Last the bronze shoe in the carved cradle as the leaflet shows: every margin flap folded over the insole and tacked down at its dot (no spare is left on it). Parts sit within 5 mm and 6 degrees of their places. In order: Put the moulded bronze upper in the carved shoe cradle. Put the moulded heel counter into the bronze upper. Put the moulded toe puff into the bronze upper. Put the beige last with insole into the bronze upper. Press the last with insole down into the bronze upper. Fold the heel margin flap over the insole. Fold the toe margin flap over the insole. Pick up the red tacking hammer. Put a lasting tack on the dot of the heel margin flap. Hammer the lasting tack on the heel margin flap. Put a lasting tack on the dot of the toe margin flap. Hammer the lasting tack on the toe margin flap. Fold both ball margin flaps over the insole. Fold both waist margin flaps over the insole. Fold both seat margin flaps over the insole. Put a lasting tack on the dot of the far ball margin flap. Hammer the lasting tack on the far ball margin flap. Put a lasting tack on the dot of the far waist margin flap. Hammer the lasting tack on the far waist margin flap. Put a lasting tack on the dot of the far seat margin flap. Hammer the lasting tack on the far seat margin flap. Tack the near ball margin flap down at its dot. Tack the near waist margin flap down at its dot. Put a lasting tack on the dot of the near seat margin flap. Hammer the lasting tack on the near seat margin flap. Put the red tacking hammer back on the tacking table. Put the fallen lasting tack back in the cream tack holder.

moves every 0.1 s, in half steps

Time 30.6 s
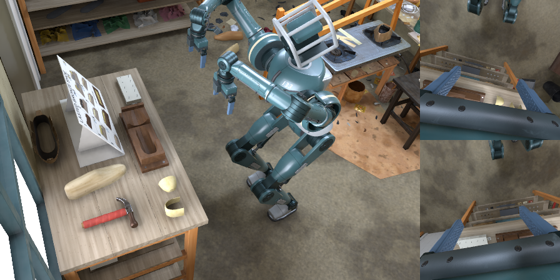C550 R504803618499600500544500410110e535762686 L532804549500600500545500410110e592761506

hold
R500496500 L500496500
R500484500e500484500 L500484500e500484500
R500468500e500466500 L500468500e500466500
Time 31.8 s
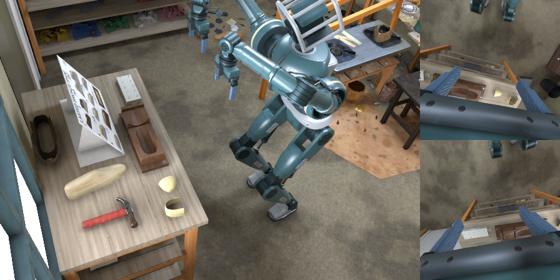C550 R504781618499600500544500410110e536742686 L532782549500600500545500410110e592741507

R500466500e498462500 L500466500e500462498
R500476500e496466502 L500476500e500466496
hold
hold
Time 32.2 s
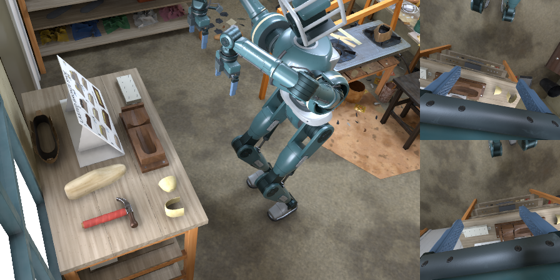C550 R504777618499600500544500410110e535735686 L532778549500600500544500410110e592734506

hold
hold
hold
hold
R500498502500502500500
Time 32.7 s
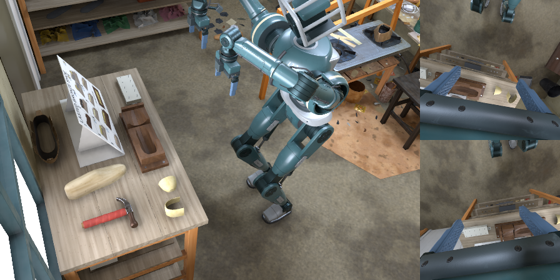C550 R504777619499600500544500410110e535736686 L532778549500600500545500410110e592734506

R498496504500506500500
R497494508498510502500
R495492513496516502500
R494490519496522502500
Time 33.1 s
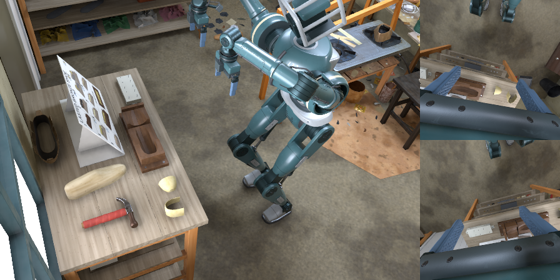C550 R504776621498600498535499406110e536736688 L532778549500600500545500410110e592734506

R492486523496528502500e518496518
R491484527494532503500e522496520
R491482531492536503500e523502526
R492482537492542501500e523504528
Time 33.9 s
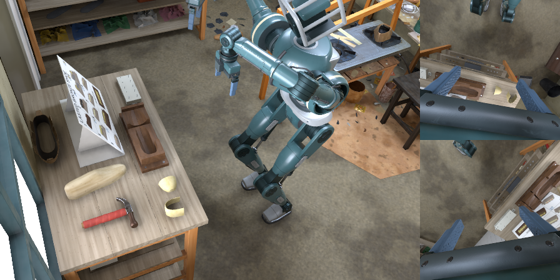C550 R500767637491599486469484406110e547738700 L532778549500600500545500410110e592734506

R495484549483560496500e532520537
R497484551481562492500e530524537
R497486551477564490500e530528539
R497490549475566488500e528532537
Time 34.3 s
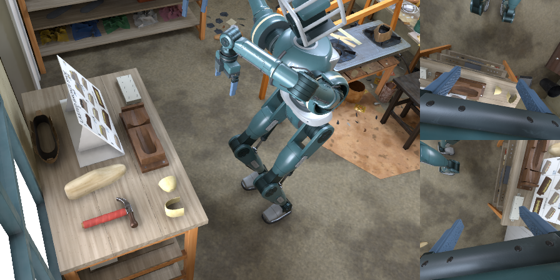C550 R499764648488596474428474435110e553743709 L532778549500600500545500410110e592734506

R499494546474568484500e526536536
R500498542472568481500e521542534 L500500500
R498502540470566477500e519546532
R496508537469566473500e511550527
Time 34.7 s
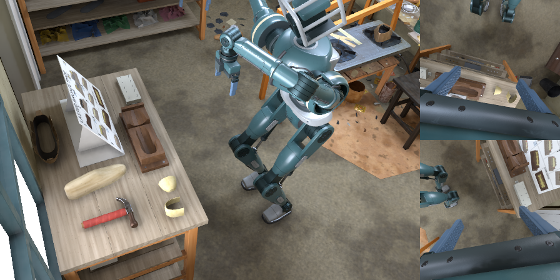C550 R499764658486590459403478486110e558753716 L532778549500600500545500410110e592734506

R493514529471564469500e504554524
R490522523473562467500e496554519
R485530516474562462500e489556513
R483536508476560458500e483556508
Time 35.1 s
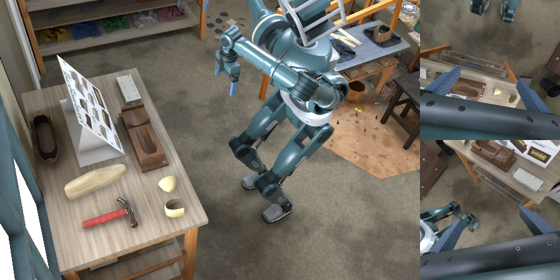C550 R496770662487584447407508535110e558765721 L532778549500600500545500410110e592734506

R480540498479556454500e472556501
R479542488483552451500e467552495
R478544478487550451500e461546490
R477542468489550451500e458544486
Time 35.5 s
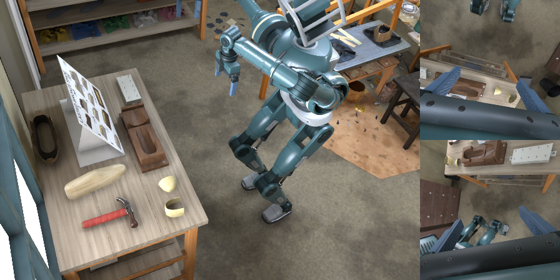C550 R491779659494580440437544564110e551777720 L532778549500600500545500410110e592734506

R478538458493546452500e456542478
R481534450497544452500e451534473 Le502498500
R482530443501542454500e449524469
R484524439506542455500e448516465
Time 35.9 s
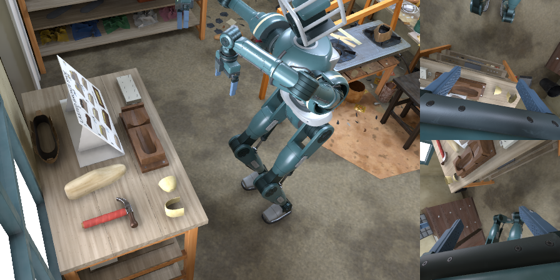C550 R487786648503579439480560577110e540784714 L532778549500600500545500410110e592734506

R486520437510540459500e452506463 Le500496500
R488514437512540463500e452500463
R492508435515540466500e454494458
R494506436517540470500e458486458 Le498504500
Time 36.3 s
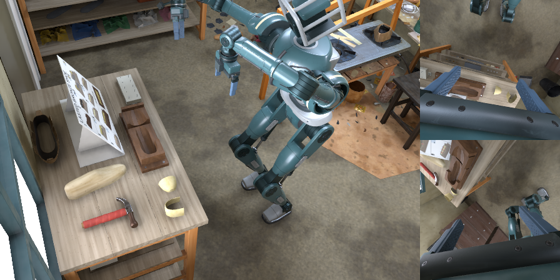C550 R484789633508583445521552583110e529785705 L532778549500600500545500410110e592734506

R496502440520540474500e462480458 Le496506500
R496498444520540478500e466478457
R497496448520540482500e470472459
R495496454521542488500e474466460
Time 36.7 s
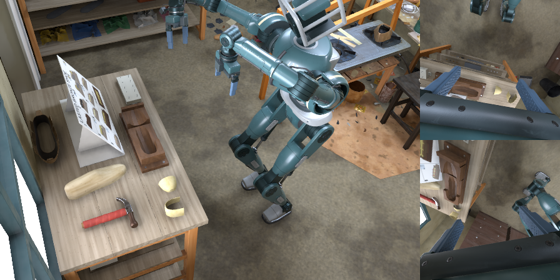C550 R483789621506590457553534578110e521779695 L532778549500600500545500410110e592734506

R490494461521544492500e478464462
R483494470521544494500e482464464
R478494480520546498500e487462467
R473492489518548502500e493462475
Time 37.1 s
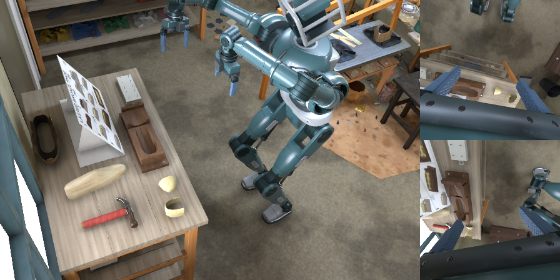C550 R479788615497596471578520558110e517771687 L532778549500600500545500410110e592734506

R464490498517550504500e495460474
R456490506515550507500e498466478
R453490517513550511500e500470484
R452490525511548513500e503472490
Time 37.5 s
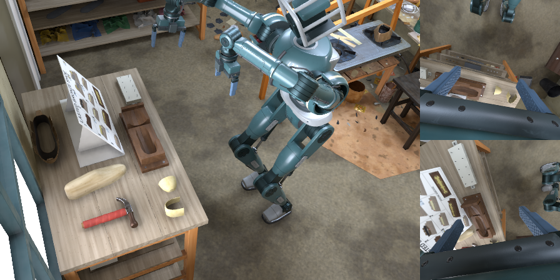C550 R470785617482597486594521527110e517764682 L532778549500600500545500410110e592735506

R453488529509544513500e503474490
R457486530509538513500e503478492
R461488530507534511500e503482494
R469490527505528510500e504486496
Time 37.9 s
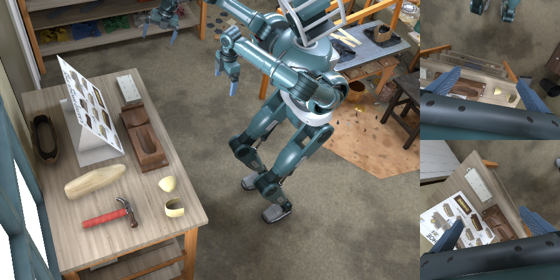C550 R460783624472596498596528500110e518759681 L532778549500600500545500410110e592734506

R474490525505522510500e504490498
R482492518503516508500e502492498
R489494511502510504500e502494498
R494498505502506502500
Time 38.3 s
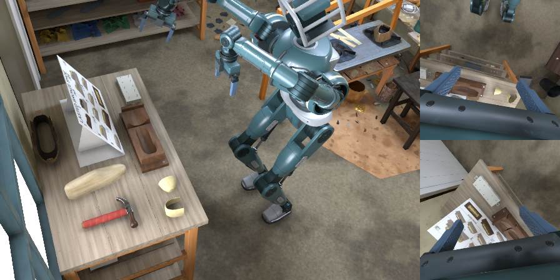C550 R457781627468595503594533490110e518757680 L532778549500600500545500410110e592735506

hold
R500500500
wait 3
B500499501
B499498502
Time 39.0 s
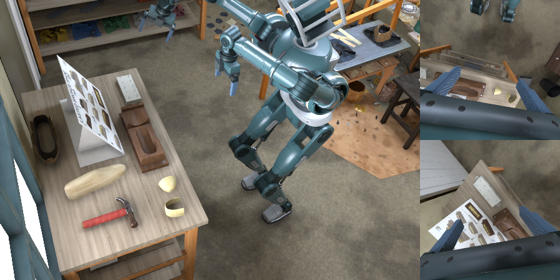C550 R457781627467594504594533490110e518757680 L532778549500600500545500411110e592735506

B499496503
B499495504
B498494504
R500500500 B498493505
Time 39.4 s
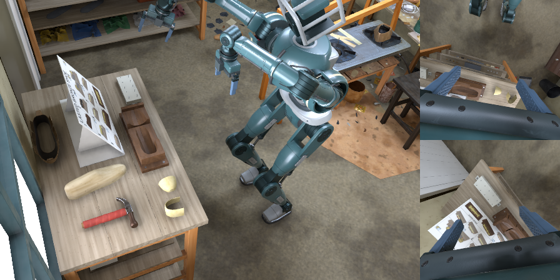C550 R456781628467594503594533491110e517757681 L532778551500600500546500411110e593735508

B498492507
B498490508
B497489508
B497488509
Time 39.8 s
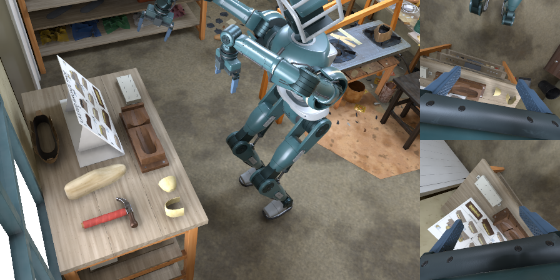C550 R455781628467594503594533494110e514757683 L533778553500600500548500412110e594735512

B496487511
B496486512
B496485512
B496483513
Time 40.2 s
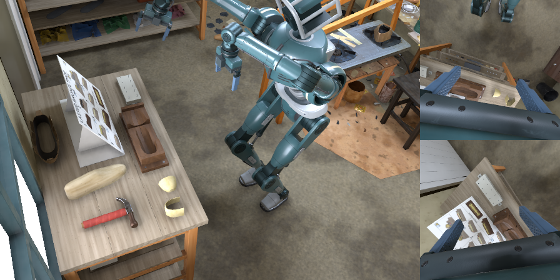C550 R453781629467594501594533497110e510757685 L533778556500600500551500414110e596735517

B495482514
B495481515
B495481515
B495479516
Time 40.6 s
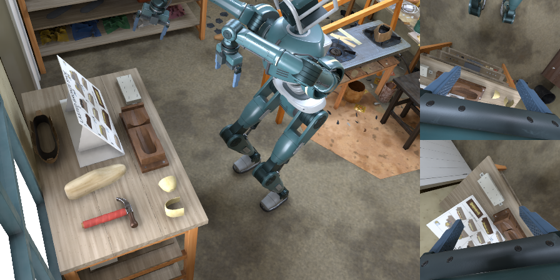C550 R450781629467594500594533502110e505757688 L534778561500600500555500417110e598735525

B494478517
B494477518
B494476519
B494475520
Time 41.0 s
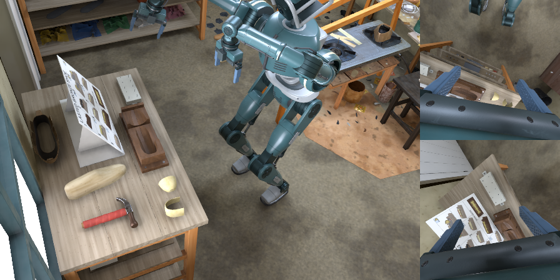C550 R446781630467594498594533507110e498757692 L534778566500600500560500420110e600735534

B493474521
B493473521
B493472522
B493471523
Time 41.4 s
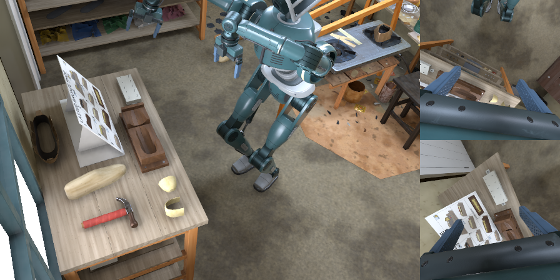C550 R442781630467594496593533513110e490757696 L534778573500600500565500424110e602735545

B492471523
B492470524
B492469525
B492468525
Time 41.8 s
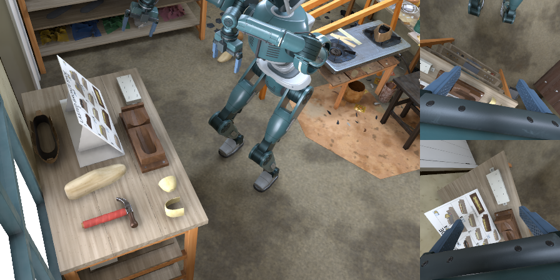C550 R438781631468594493592533520110e480757699 L534778580500600500571500429110e604735557

B492467525
B492466526
B492466527
B491465528
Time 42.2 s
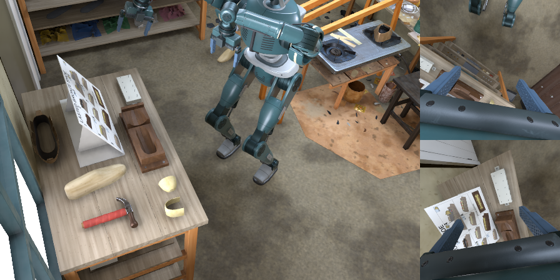C550 R432781631469594491590533528110e469757703 L532778588500600500576500435110e604735571

B491464528
B491464528
B491464529
B491463530
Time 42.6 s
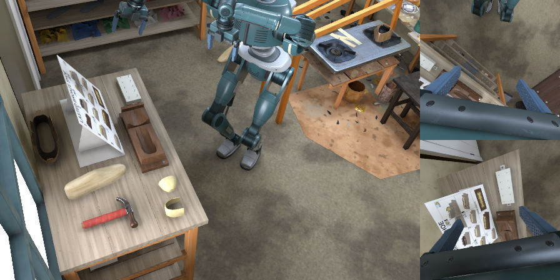C550 R427781630469594488587533536110e457757705 L530778597500600500582500442110e603735585

B491462530
B491462530
B490461530
B490461530
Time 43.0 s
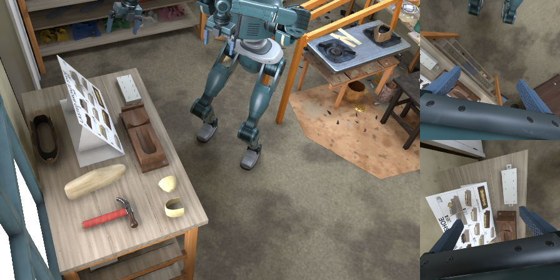C550 R421781629471594485584533544110e445757706 L527778605500600500587500450110e601735601

B490461531
B491460531
B491460531
B490460532
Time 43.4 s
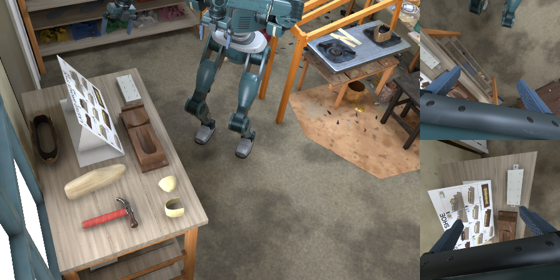C550 R415781627472594482579533552110e431757706 L523778614500600500591500459110e597735616

B490460532
B490459532
B490459532
B490459532
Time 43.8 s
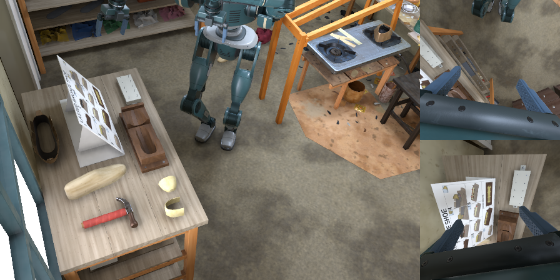C550 R410781624474594480573533560110e418757705 L518778622500600500595500468110e591735632

B490459532
B490459532
B490460532
B490460532
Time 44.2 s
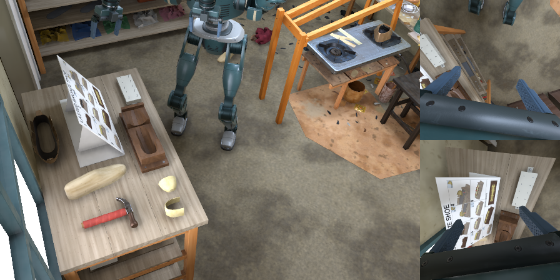C550 R404781621476594477567533567110e404757702 L512778630500600500598500478110e584735647

B490459532
B490459532
B490459532
B490460532
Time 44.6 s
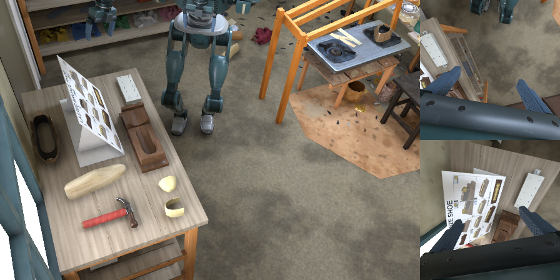C550 R399781618479594475560533573110e391757699 L506778638500600500599500488110e576735662

B490460531
B491461531
B491461531
B490461531
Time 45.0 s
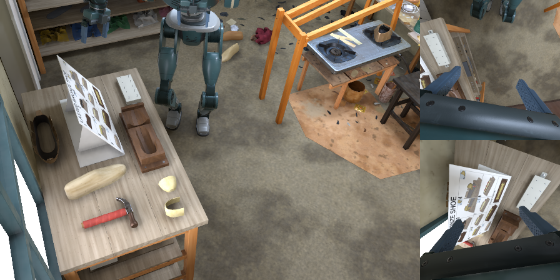C550 R395781614481594473553533578110e379757693 L499778644500600500600500497110e566735675

B490461530
B491462530
B491462530
B491462530
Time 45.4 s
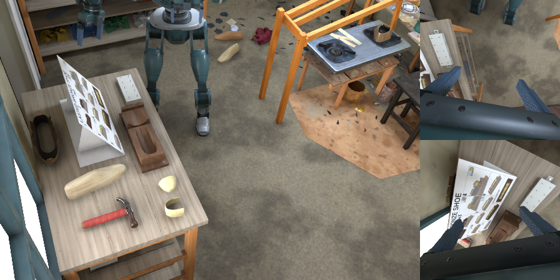C550 R391781610484594471545533583110e367757687 L492778649500600500600500507110e556735687

B491463529
B491464528
B491465528
B491465527
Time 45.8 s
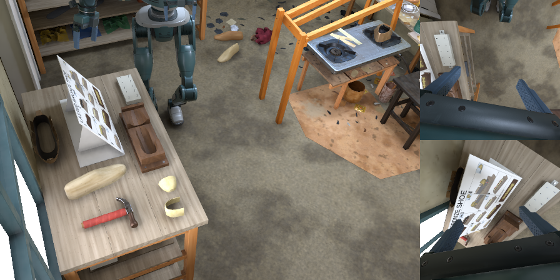C550 R387781606486594470538533587110e357757681 L484778654500600500599500516110e545735697

B491466527
B492466527
B492467526
B492468525
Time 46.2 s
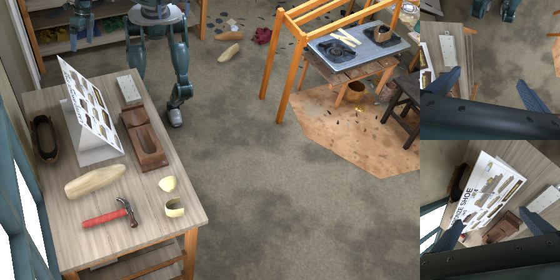C550 R384781601489594469530533589110e348757674 L477778657500600500597500524110e534735705

B492469524
B492469524
B492470524
B493471523
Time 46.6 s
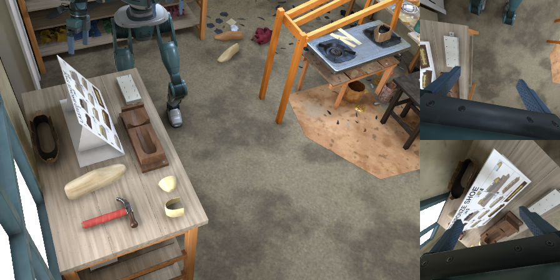C550 R382781597491594468524533591110e340757667 L470778660500600500595500531110e523735712

B493472522
B493473521
B493474520
B494475520
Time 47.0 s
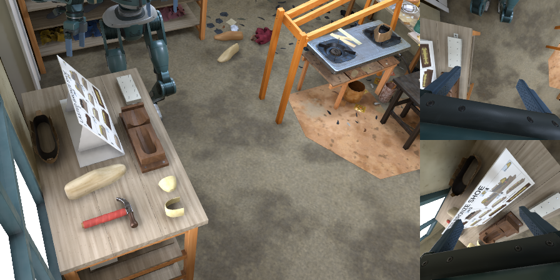C550 R380781594493594468518533593110e334757660 L464778662500600500593500537110e513735717

B494476519
B494477518
B494478518
B495479517
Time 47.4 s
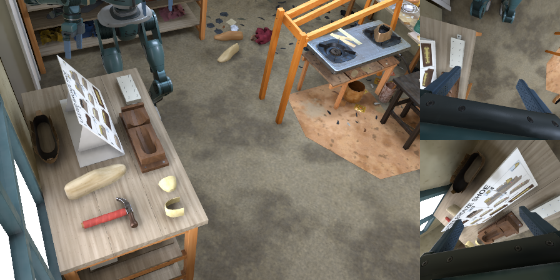C550 R379781591495594467512533594110e329757654 L459778664500600500591500542110e505735722

B495480516
B495481515
B495482514
B496483513
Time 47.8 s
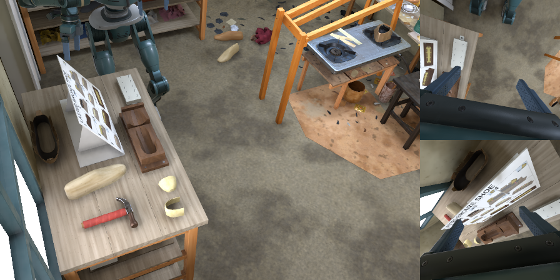C550 R378781588497594467508533594110e325757649 L455778665500600500589500546110e497735725

B496485512
B496486511
B496487510
B497488510
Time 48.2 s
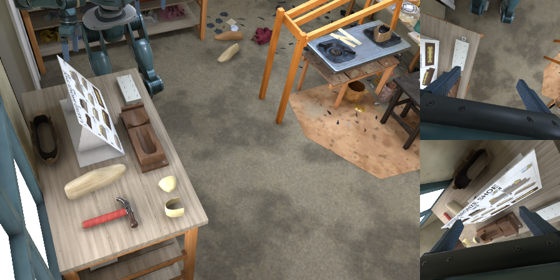C550 R377781586498594467505533594110e322757645 L451778665500600500587500549110e492735727

B497489509
B497490508
B498491507
B498493506
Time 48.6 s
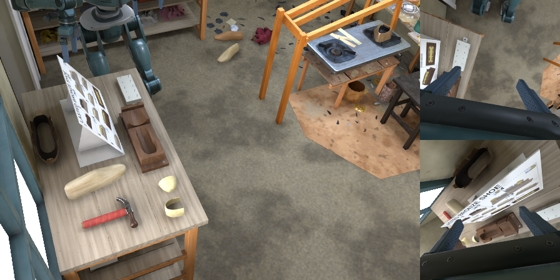C550 R377781584499594467503533594110e320757642 L449778665500600500586500551110e488735728

B498494504
B499495503
B499496503
hold
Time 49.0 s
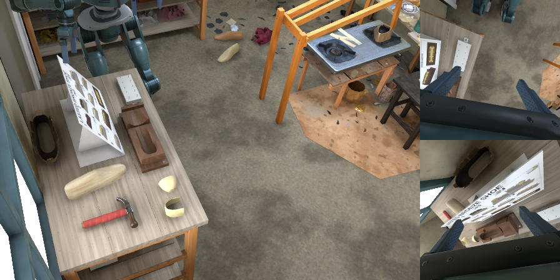C550 R377781584499594467502533594110e319757640 L448778665500600500585500552110e486735729

B500499501
hold
hold
hold
hold
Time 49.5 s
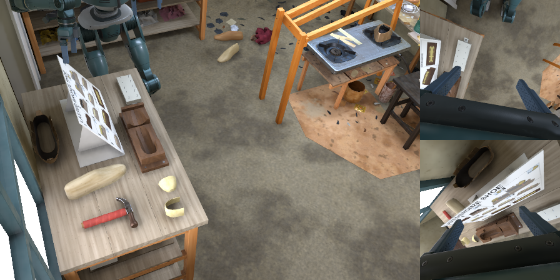C550 R377781584499594467502533594110e319757640 L448778665500600500585500552110e486735729

R477498492502506500460
R452498481506512497460
R420498468510520495460
R400500460512526495460
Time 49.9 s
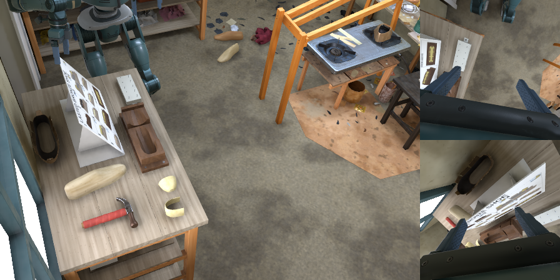C550 R367781580498596471511529595090e316758641 L448778666500600500585500552110e486735729

R397518458514530497460
R406540461516532496460
R422564467518534494460
R441584476518536494463
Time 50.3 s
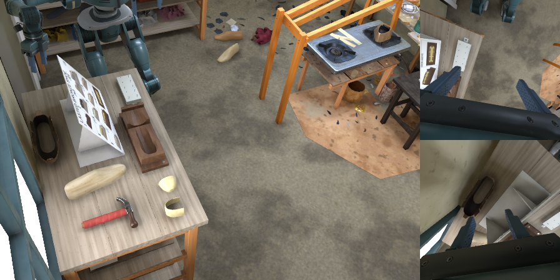C550 R346789571497599484535516592054e313762641 L448778666500600500585500552110e486735729

R462602486516534496500
R481612492514532495500
R490618497512524495500
R496620500508516497500e490540497
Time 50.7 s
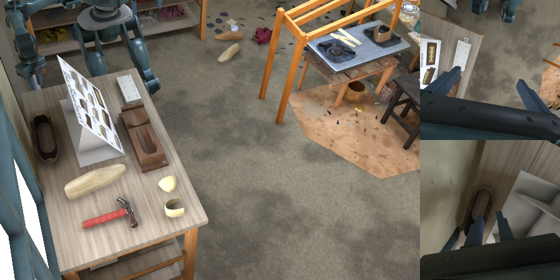C550 R340813569498600496556504583026e312772639 L448778665500600500585500552110e486735729

R500622502504510500500e492534499
R502616502
R502592500500502498500
R502562500
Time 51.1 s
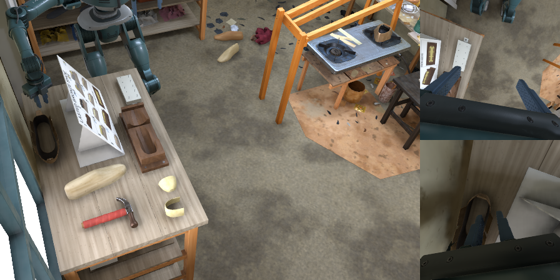C550 R340838569499600498560502580026e310779638 L448778665500600500585500552110e486735729

R502530500500500500500
hold
hold
hold
hold
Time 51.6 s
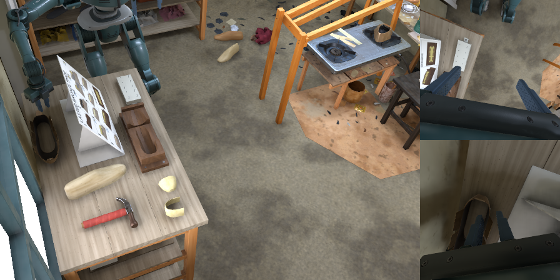C550 R341842569499600498560502580026e311781638 L448778665500600500585500552110e485735729

R500514500
R500532498500502500500
R498548496
R498554496
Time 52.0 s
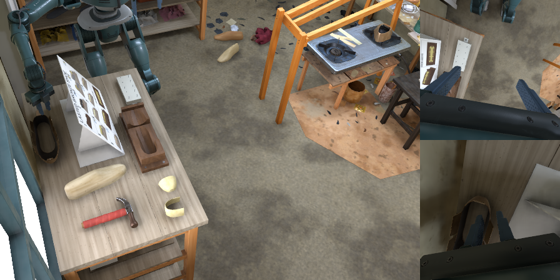C550 R341848569499600498560502580026e312783638 L448778665500600500585500552110e485735729

R500550498
R500540500
R500528500
R500518500
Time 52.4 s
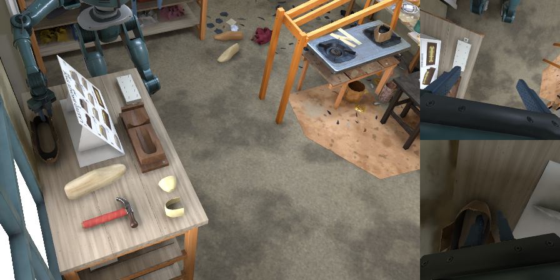C550 R340857568499600498561502580026e313787637 L448778665500600500585500552110e485735729

R500508500
hold
R500500500
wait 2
R500502500
R500504500500502500474
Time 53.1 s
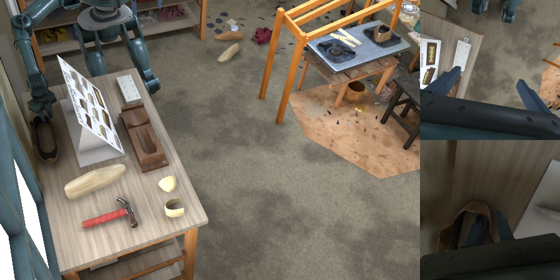C550 R340858568499600498560502580026e313787637 L448778665500600500585500552110e485735729

hold
hold
hold
hold
